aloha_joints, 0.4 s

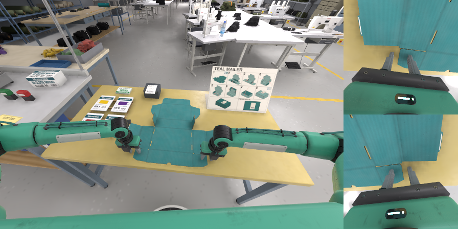R joints 62 55 -92 126 62 -74 82, 412 -201 15, 2 9 -100, -14 -99 -10, 39. L joints 75 48 -103 116 72 -68 63, 466 186 15, -2 -10 -99, -15 -98 10, 39. Torso joints 635. Base. Camera 133 -3 647, 69 -3 -72, -4 -100 0
[1.312, 0.844, -1.805, 2.024, 1.264, -1.178, 1.091, 0.35, 1.087, 0.951, -1.612, 2.194, 1.088, -1.293, 1.433, 0.35, 0.635, 0.000, 0.000, 0.000]

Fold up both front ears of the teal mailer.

[1.303, 0.815, -1.801, 2.039, 1.249, -1.187, 1.136, 0.35, 1.078, 0.917, -1.612, 2.195, 1.075, -1.301, 1.466, 0.34, 0.634, 0.000, 0.000, 0.000]
